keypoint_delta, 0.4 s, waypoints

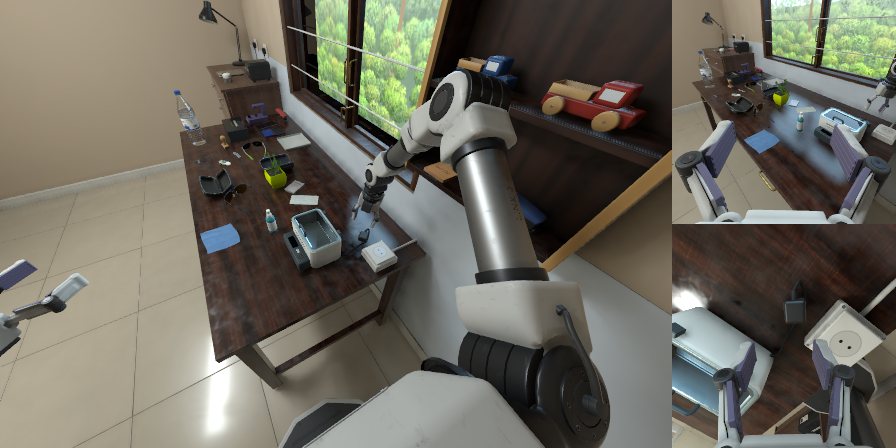R 103 598 597, -11 99 11, 90 15 -41, 61. L -470 334 213, 22 7 97, 98 2 -22, 96. Camera 741, 0 72 69, 100 0 0

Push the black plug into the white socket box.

R502506497518505511522495516 L500500500500500500500500500
